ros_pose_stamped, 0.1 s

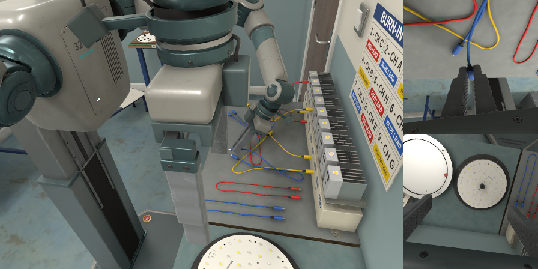R 463 -331 473, 0 0 -100, 0 100 0, 128. L 435 178 77, -52 -10 -85, 19 -98 0, 11. Base. Camera 521 -538 720, -22 75 -62, 97 21 -9
right_pose: {position: {x: 0.4631, y: -0.3315, z: 0.4734}, orientation: {x: 0.000, y: -1.000, z: -0.002, w: 0.001}}
right_gripper: {position: 0.1280}
left_pose: {position: {x: 0.4351, y: 0.1775, z: 0.0769}, orientation: {x: 0.957, y: 0.093, z: -0.273, w: 0.026}}
left_gripper: {position: 0.0109}
base: {forward: 0.0000, left: 0.0000, turn_left: 0.000}

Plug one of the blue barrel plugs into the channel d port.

right_pose: {position: {x: 0.4631, y: -0.3311, z: 0.4735}, orientation: {x: 0.000, y: -1.000, z: 0.000, w: 0.001}}
left_pose: {position: {x: 0.4540, y: 0.1968, z: 0.1109}, orientation: {x: 0.904, y: 0.312, z: -0.275, w: 0.096}}
left_gripper: {position: 0.0000}
base: {forward: 0.0000, left: -0.0001, turn_left: 0.000}
